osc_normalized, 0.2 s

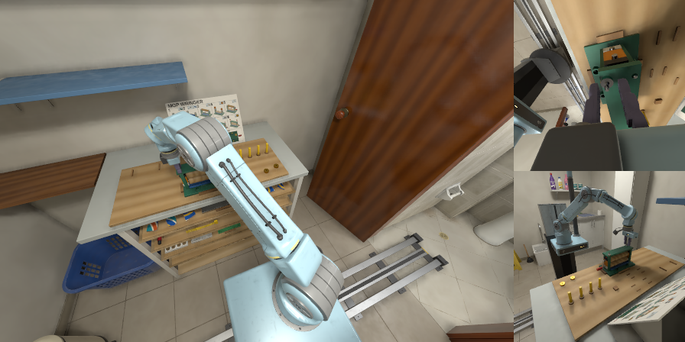R 625 289 1016, 0 0 -100, 100 1 0, 25. Base. Camera 16 157 1545, 65 -25 -72, -35 -94 0

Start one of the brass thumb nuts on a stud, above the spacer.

[-0.012, -0.146, 0.080, 0.000, 0.000, 0.000, 0.31, 0.000, 0.000, 0.000]
